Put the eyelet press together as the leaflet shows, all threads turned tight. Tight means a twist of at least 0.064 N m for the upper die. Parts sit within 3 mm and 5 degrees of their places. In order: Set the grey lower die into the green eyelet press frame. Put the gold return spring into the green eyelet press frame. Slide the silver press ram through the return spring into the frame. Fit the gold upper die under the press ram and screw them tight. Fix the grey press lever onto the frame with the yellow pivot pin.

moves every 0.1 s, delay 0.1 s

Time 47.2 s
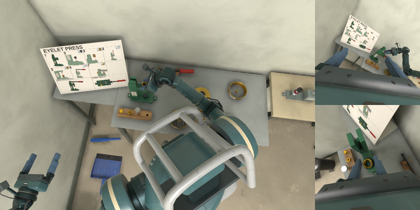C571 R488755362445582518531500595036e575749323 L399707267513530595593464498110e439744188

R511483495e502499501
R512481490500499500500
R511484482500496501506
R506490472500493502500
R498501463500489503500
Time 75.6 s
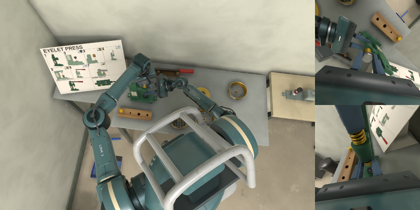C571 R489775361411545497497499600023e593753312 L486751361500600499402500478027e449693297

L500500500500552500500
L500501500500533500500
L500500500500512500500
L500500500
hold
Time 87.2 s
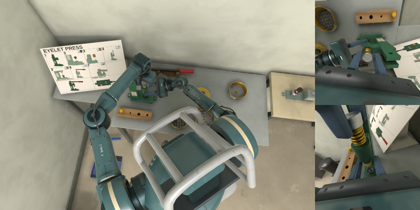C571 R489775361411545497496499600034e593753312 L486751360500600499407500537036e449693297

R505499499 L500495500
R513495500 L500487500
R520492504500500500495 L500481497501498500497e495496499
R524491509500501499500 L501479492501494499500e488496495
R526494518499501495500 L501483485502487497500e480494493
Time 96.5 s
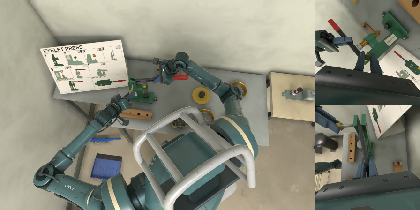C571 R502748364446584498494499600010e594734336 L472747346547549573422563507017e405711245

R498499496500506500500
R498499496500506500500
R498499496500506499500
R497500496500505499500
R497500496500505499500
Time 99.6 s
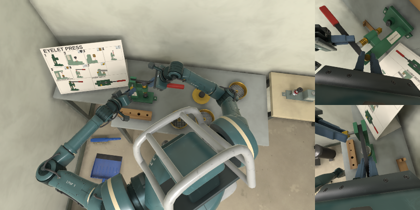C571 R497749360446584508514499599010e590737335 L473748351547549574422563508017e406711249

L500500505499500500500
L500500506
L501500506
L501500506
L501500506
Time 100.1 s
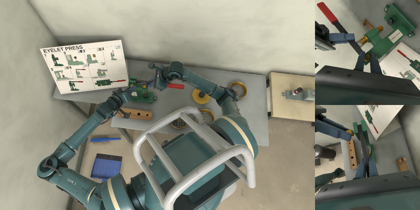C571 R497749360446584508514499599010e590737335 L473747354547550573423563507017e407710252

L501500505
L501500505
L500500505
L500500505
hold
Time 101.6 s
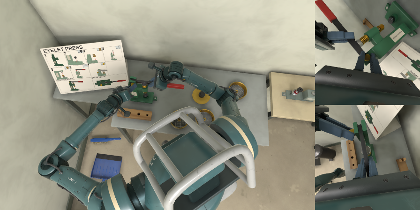C571 R497749360446584508514499599010e590737335 L473747356547550573423563507017e408710254

R501500501500501499515 L500500500500500500511
R500501501500501500500
R500501500
hold
hold
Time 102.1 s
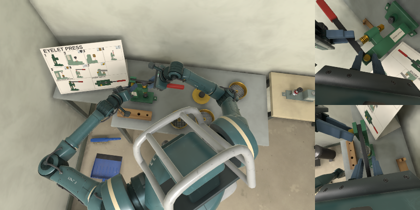C571 R497750360446584509515499599025e590737334 L473747356547550573423563507028e408710254

R503496499 L497497496
R507489499 L493493490501500500532
R510483498 L489486482
R512479497500500500535 L489480475
R512474496 L491476473
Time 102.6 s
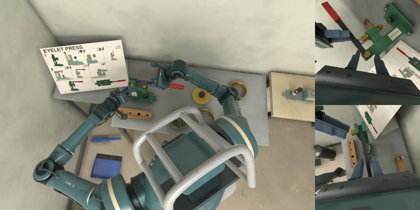C571 R500744359446584509515499599025e592735335 L470743350547549573422563507046e405708250

R511468496 L494476474
R510467495 L495479478
R508470495 L497485484
R506476496 L498491490
R504484498
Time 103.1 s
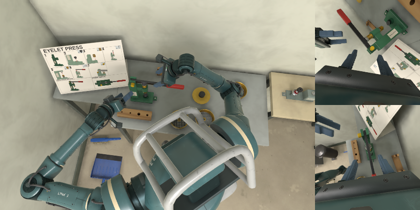C571 R505728357446584509515499599060e593729340 L467732339547549573423563507060e400701238

R503491499
hold
R500499500
hold
hold
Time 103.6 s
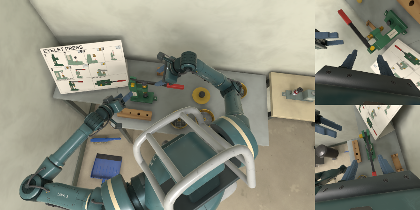C571 R506725356446584509515499599060e592727342 L467732338547549573423563507060e400701237

hold
hold
hold
hold
hold
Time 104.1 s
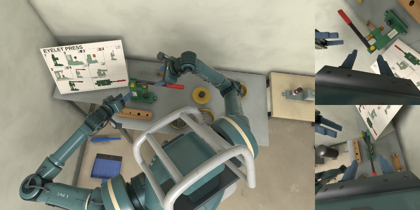C571 R506725356446584509515499599060e592727342 L467732338547549573423563508060e400701237

done
